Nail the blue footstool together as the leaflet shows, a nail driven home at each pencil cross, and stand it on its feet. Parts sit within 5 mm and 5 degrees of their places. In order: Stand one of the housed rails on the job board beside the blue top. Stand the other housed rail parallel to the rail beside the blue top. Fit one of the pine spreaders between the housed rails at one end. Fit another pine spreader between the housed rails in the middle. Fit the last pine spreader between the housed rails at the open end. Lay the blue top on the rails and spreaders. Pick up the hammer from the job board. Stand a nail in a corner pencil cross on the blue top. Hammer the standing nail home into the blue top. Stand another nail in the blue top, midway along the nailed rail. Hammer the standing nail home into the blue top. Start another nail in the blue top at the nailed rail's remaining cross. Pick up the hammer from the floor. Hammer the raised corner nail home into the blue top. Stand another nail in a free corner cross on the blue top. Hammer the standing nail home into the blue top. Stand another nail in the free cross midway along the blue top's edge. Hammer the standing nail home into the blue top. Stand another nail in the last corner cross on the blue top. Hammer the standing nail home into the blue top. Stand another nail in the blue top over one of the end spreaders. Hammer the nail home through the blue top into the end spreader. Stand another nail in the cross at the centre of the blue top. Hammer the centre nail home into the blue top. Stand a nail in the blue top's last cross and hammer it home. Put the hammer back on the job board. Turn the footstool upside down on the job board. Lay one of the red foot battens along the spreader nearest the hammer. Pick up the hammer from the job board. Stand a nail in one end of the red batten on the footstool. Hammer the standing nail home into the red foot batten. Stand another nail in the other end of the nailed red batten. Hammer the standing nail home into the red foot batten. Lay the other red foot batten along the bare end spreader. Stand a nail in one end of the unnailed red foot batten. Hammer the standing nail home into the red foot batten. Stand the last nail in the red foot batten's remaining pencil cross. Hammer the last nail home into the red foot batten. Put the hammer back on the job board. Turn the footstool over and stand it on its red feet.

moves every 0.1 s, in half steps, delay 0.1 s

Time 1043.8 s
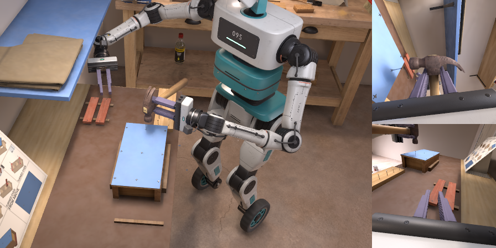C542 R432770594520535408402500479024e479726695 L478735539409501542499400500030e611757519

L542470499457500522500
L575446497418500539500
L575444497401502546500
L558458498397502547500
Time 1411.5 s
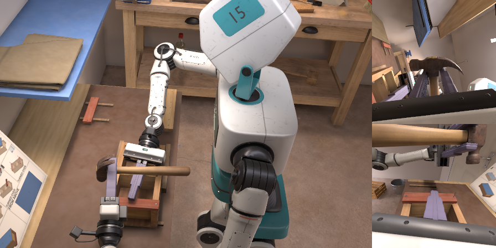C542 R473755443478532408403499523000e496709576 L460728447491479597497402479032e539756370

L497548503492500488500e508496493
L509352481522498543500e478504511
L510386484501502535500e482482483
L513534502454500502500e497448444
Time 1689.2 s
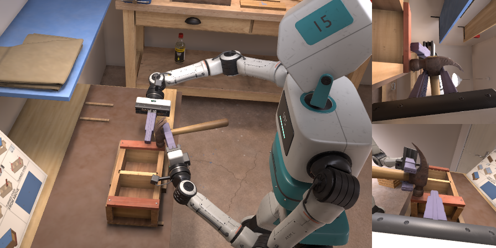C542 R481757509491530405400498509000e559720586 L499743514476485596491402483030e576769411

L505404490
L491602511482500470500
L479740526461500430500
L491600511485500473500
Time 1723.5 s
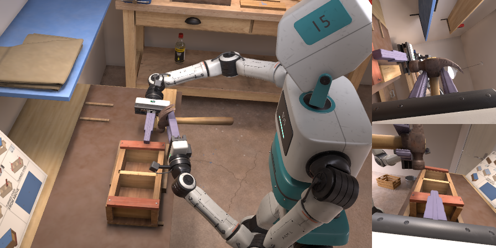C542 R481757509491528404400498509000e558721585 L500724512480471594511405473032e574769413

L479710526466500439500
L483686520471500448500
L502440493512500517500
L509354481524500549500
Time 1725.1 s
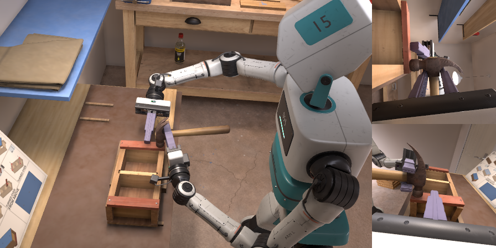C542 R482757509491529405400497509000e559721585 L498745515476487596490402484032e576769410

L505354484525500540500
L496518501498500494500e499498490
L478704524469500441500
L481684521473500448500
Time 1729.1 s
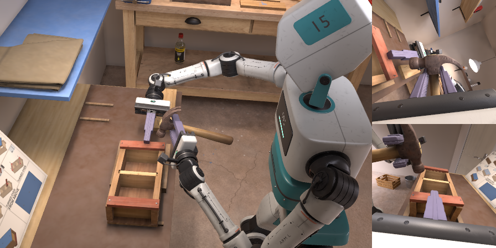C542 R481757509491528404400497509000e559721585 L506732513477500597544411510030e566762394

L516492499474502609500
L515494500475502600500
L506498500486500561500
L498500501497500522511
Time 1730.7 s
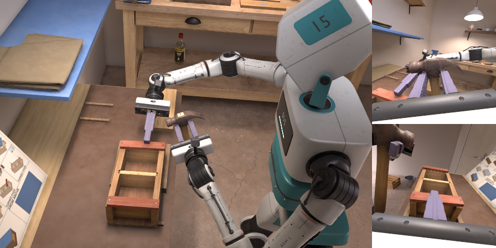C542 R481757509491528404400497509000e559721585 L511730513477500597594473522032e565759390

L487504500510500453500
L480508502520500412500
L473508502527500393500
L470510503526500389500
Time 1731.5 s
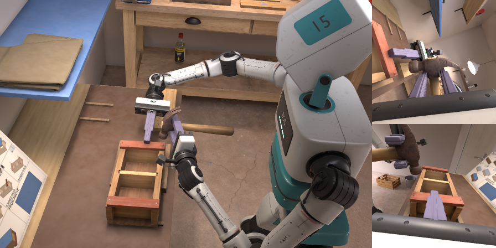C542 R481757509491528404400497509000e559721585 L501734513477500597503400501032e565762399

L496500501501500497500
L496502501
L496496501504500501500
L492468502527502512500
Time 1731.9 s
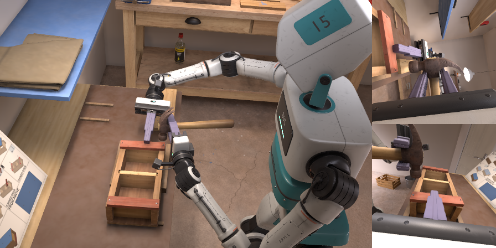C542 R481757509491528404400497509000e559721585 L501734513477500597500400500032e566763399

L490438503549502522500e552540591
L490450501541500516500e549532589
L492488502516498503500e523512541
L483618514483500466500
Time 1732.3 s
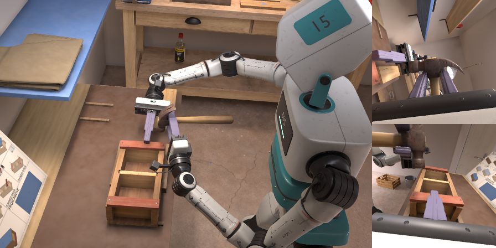C542 R481757509491528404400497509000e559721585 L500725513480472594511404474032e574768413

L477748526459500429500
L488606510485500471500
L505384484516498537500
L507342481524500549500
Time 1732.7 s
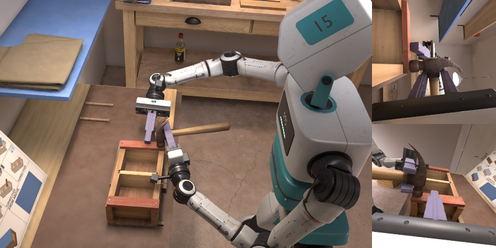C542 R482757509491529405400497509000e559721585 L499744515476485596494402483032e576769412

L504406492514500523500
L490604514481500468500
L475744527461500429500
L488604508485500473500
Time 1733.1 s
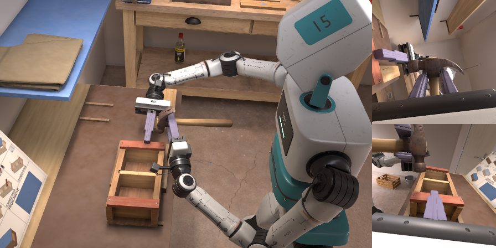C542 R481757509491528404400497509000e559721585 L498742515476486596494401484032e575769411

L508384485517500539500
L508340479526500548500e488498514
L505402490
L489602512482500470500
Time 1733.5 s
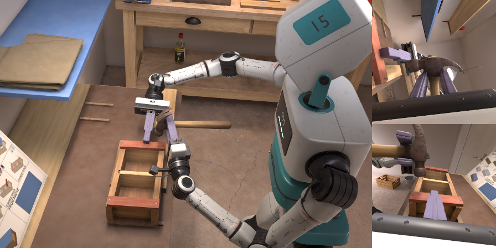C542 R481757509491528404400497509000e559721585 L500726513480472594510404474031e574769413

L475742527461500430500
L488602510485500473500
L508382485517498539500
L507340481526500548500
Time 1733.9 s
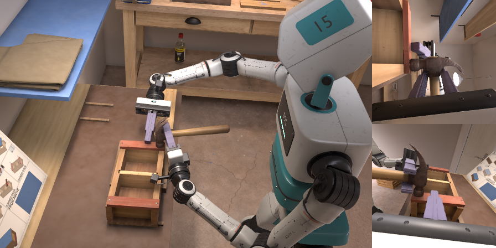C542 R482757509491528404400497509000e559721585 L499744515476486596493401484031e576770412

L503402491514500523500
L489602512482500470500
L475744527461500430500
L488604510485500473500e507502483
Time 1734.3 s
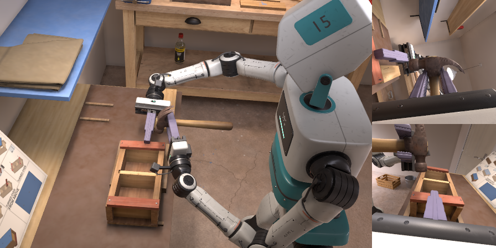C542 R481757509491528404400497509000e559721585 L498743515476486596494401484031e575769411

L503382482516496537500
L507340481523500547500
L503402491514500523500
L489602512482500470500
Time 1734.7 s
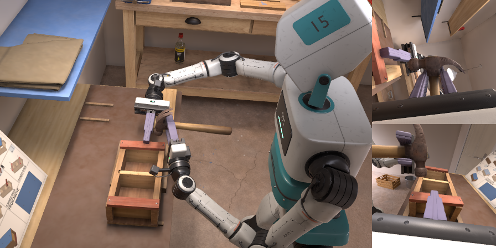C542 R481757509491528404400497509000e559721585 L500725513480473594511404474030e574769413

L475744527461500430500
L488602510487500473500
L503378482518496538500
L503334476526498548500
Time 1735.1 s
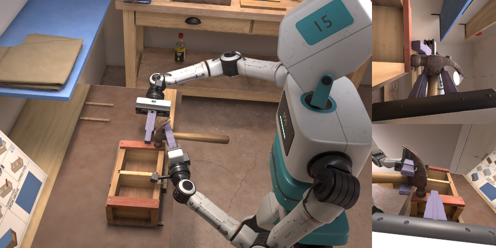C542 R482757509491528405400497509000e559721585 L499744516476486596494402484030e576770412

L503404491
L490604514482500470500
L477744526461500429500e507500462
L488604508485500471500e504500480
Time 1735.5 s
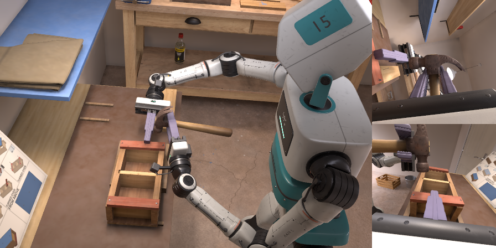C542 R481757509491528404400497509000e559721585 L498743516476486596494402484030e575769410

L500380479517496539500e492498509
L503334476528500548500
L503404491514500523500
L490602514482500470500
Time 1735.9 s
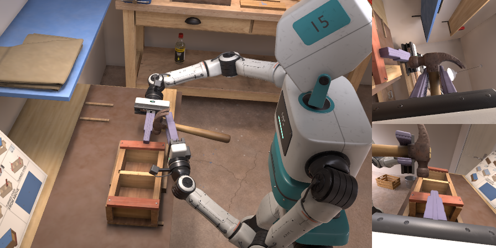C542 R481757509491528404400497509000e559721585 L500726513480472594510404474029e573769412

L475742527461500430500
L488604510485500471500
L500380481518496538500
L504330473528500548500
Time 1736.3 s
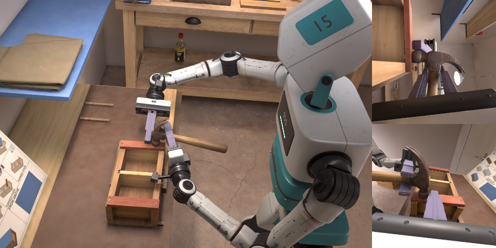C542 R482757509491528404400497509000e559721585 L499744516476487596494401485029e575769411

L505404488
L490604514484500469500
L476744529463500430500e511502467
L488602510485500471500
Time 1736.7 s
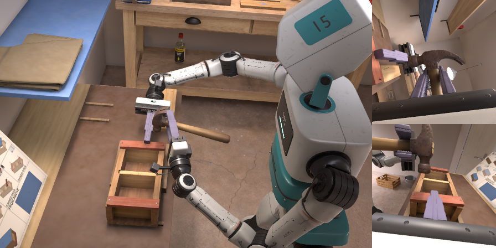C542 R481757509491528404400497509000e559721585 L498743516476486596494401484028e575769410

L499380477517496539500
L505358475506500538500
L512454490469500508500
L503540497458498486500
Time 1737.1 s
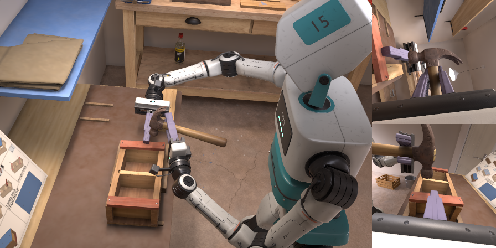C542 R481757509491528404400497509000e559721585 L500729514478485596505401486023e568765403

L494524495481498491500
L496506501
hold
hold
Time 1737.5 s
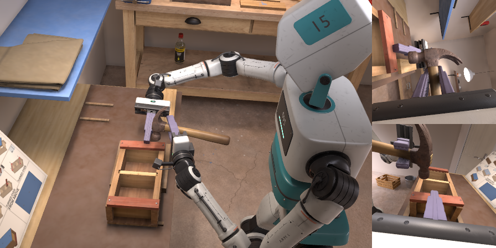C542 R481757509491528404400497509000e559721585 L501734513477500597500400500023e566763399

R504542507513498494500 L489500493503494501500
R505518509510500497500 L482498483504488501500
R505490509505502496500 L476498470506482500500
R506460506498502492500 L470494459511474501500
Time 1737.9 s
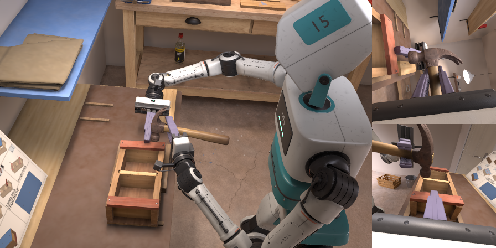C542 R481757510491529405400498509000e560720587 L498734510471498596500400498023e569765398

R508446498491504486500 L470490453513470502500
R516466491492506473500 L470492451511468503500
R519484488492506467500 L467494450511468503500
R520488485489506466500e505488509 L469492449513470502500
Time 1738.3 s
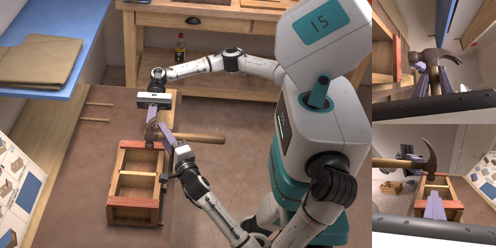C542 R484749509492525404402514512000e562718590 L491733500450490586502401489023e580770398

R520488485489506466500e509492510 L469492447513470502500
R520486485492506467500 L469492449511468503500
R520488485492506467500 L475494455509472503500
R519486486489506466500 L480496464509478501500
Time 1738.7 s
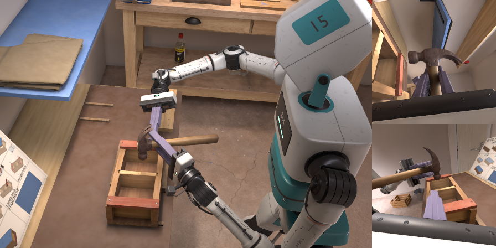C542 R488746506493520402409539515000e564716592 L484731489432481570507402481023e591774406

R520488485489506466500 L486498477504486501500
R520488483490506468511 L495498491
R519486486490506468500
R519486486491506465532
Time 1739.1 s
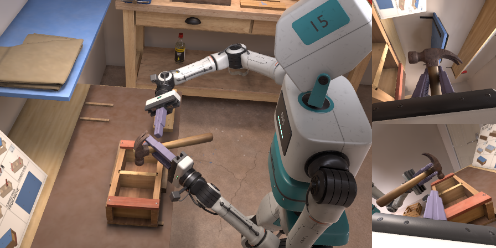C542 R492743503493514401423562515000e566716594 L482731484426479564509403479023e594774410

R520486485491506465500
R519486486490508468540
R519488486490508468536
R519488486489506466500
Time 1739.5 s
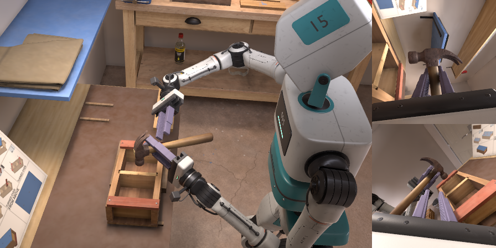C542 R496740499490509401442581513049e570715597 L482731484426479564509403479023e594774410

R519486486489506466500e509488510
R519486486492506467500e509488510
R519486486492506467500e514492510
R519486486490506468500
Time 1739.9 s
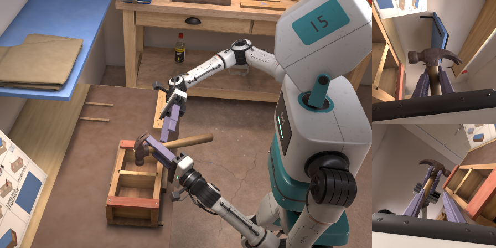C542 R500737496487505401466594509052e572713599 L482731484426479564509403479023e594775410

R519488486490506468500
R517488486490506468500
R515488487491506471500
R512490490495504477500
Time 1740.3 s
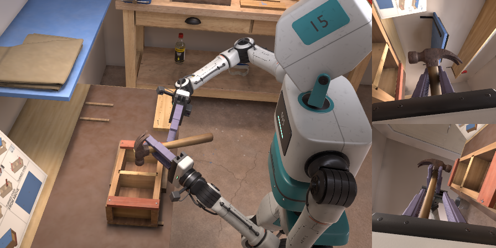C542 R504734493483501401490600503052e575713600 L482731485426479564509403479023e594775410

R509494495497502484500
hold
hold
hold
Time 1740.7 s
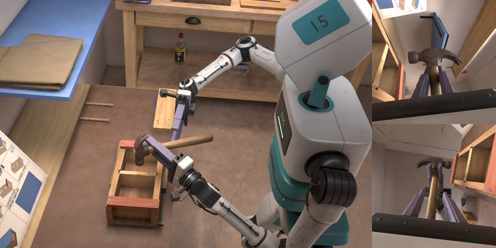C542 R505733492482501402500600501052e576712601 L482731485426479564509403479023e594775410

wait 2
L504496501
L506496500
hold
L500496500
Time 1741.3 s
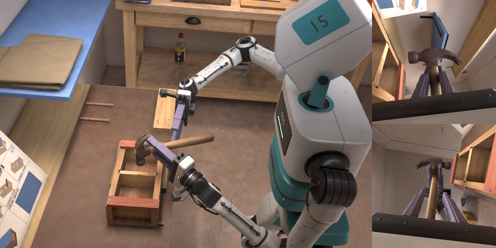C542 R505733492482501402500600501052e576712601 L483731484426479564509403479023e595775410

hold
R499500498500500500496
R498500486
R494498466498498501494
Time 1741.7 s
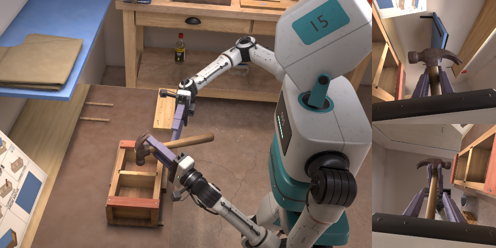C542 R505733491482501402500600501048e575712601 L483731485426479564509403479023e594775410

R490498455498496501500
R489500451
R491498452
R492498456500500500500
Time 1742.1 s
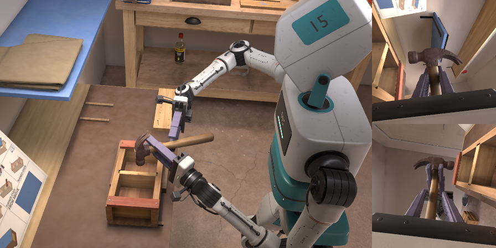C542 R503733481484500401500600500046e568715596 L483731485426479564509403479023e594775410

R495500470
R498500488
hold
R503498501500500500460
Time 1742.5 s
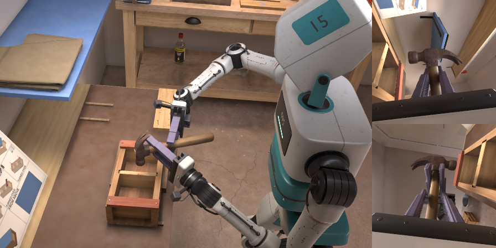C542 R502733477484500401500600500046e566716594 L483731485426479564509403479023e594775410

R501500502500500500460
R500500500500500500460
hold
hold
R502500499500500500472
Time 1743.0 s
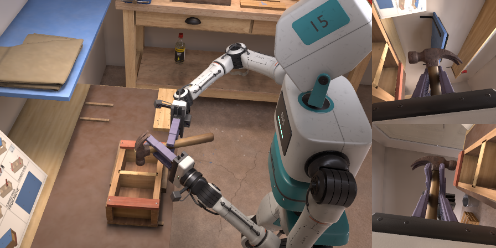C542 R502733477484500401500600500026e566716594 L483731484426479564509403479024e594775410

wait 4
L500498500500500500526
hold
hold
hold
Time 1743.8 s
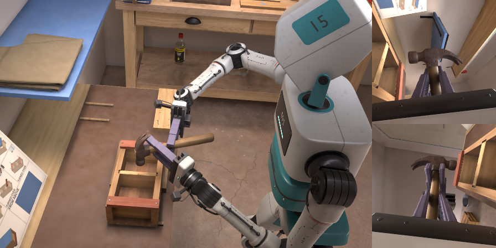C542 R502734477484500401500600500026e566716594 L483731484426479564509403479036e594775410

L500502500500500500500
R500490500
hold
hold
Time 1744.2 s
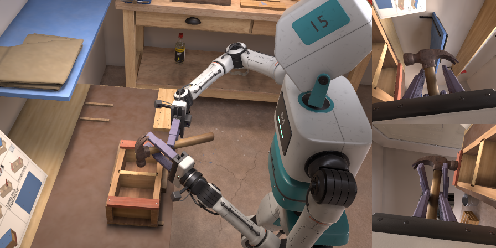C542 R502734477484501401501600500026e566715594 L483731484426479564509403478049e594775410

hold
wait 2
L502502499497506499500
L502504499493514498500
L501504496491522499500
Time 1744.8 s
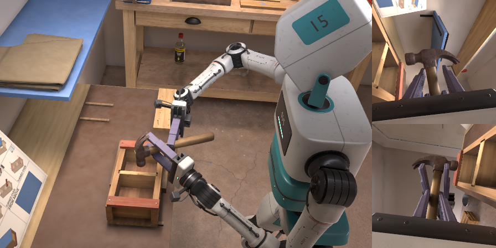C542 R502733477484501401501600500026e566715594 L483731484429481568507402480049e591774405

L502506493491528497497
L501510491488530495500
L501510491486532496500
L501508491486532496500
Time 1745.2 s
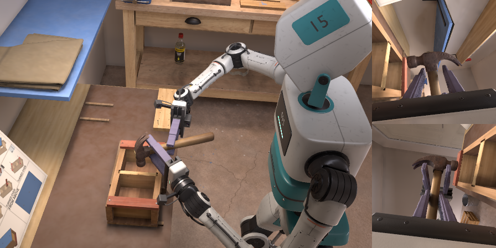C542 R502733477484501401501600500026e566715594 L483733483445489583501401488049e577763383

L503506491488530495497
L504504492491526497500
L502504493491522499500
L498502494495514497500
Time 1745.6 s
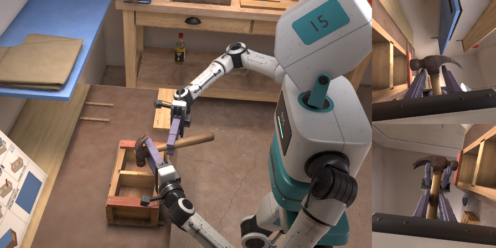C542 R502733477484501401501600500026e566715594 L483734481463497593498400496046e570758380

L495500497497506499500
hold
L500500500
hold
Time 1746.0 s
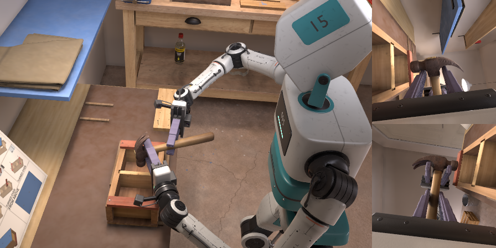C542 R502733477484501401501600500026e566715594 L483735480465498594497400497046e568757381

L500500500500500500460
L500500500500500500460
L500500500500500500460
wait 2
L500500500500500500465
hold
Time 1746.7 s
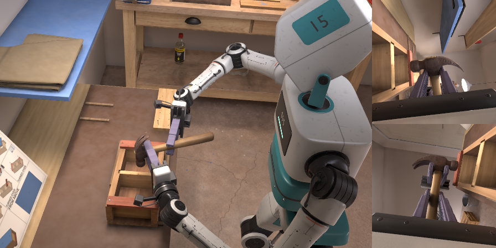C542 R502734477484500401501600500026e566716594 L483735480466499594496400497031e568757381

hold
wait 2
R502496499499498503520
hold
hold
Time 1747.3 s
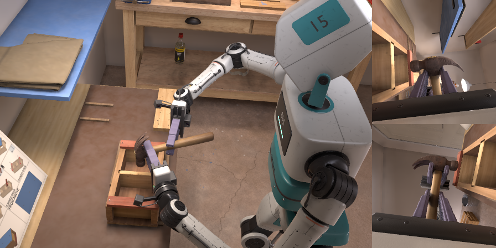C542 R502733477484501401501600501027e566715594 L483735480465498594496400497031e568757381

hold
hold
hold
hold
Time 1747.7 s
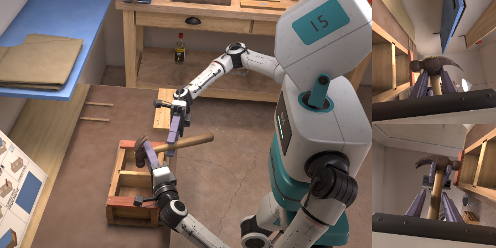C542 R502733477484500401500600500046e566716594 L483735480465499594496400497031e568757381

hold
R502500514
R508500537
R510500558
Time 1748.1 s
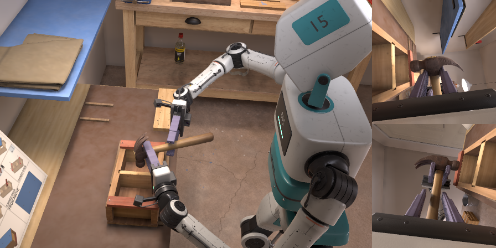C542 R502733480484500401500600500046e568715595 L483735480465499594496400497031e568757381

R511500568e536482528
R512500576e541480529
R512498584e545484528
R511500587499500503500e541484525
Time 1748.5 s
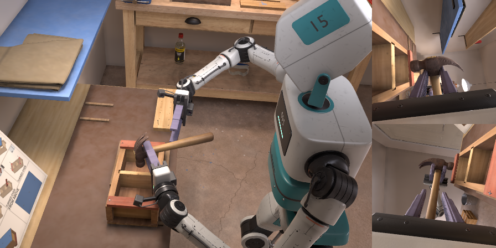C542 R505733497484500401500600500046e577711602 L483735480465499594497400497031e568757381

R508502586500498506500e533486519
R500504565504496513500e515496508
R489508533508494525500
R484512509510492532500
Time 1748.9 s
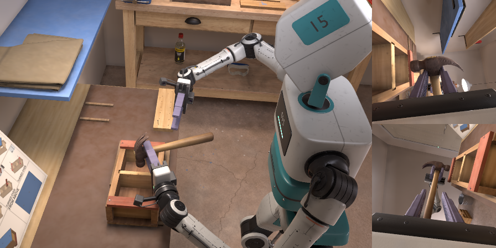C542 R505734511486501401489599503046e581710604 L483735480465499594497400497031e568757381

R482514504511492534500
R484514503511492534500
R484514503510492532500
R482514504510492532500
